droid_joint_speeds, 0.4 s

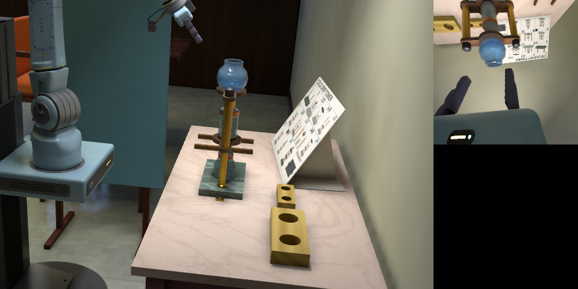R joints 22 -11 20 107 3 57 -40, 462 47 444, 58 16 -80, -27 96 0, 65. Torso joints 417. Camera 671 -1547 702, -7 94 -35, 99 10 7

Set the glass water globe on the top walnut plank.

done
